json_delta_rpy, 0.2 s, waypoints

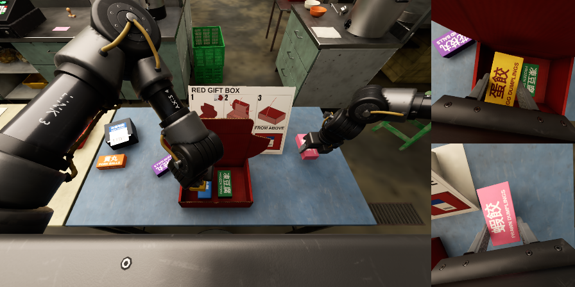R 482 -383 99, 17 0 -98, 1 -100 0, 54. L 365 58 126, 34 -3 -94, -8 -100 0, 54. Base. Head 0 56. Camera 121 -3 685, 56 0 -83, 0 -100 0

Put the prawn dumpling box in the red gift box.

{"right": {"position": {"x": 0.1, "y": 1.1, "z": 0.3}, "rotation": {"roll": -0.1, "pitch": -0.1, "yaw": 0.0}, "grip": 0.41}, "left": {"position": {"x": 5.1, "y": -14.6, "z": -38.6}, "rotation": {"roll": 0.0, "pitch": 0.0, "yaw": 4.3}, "grip": 0.41}}
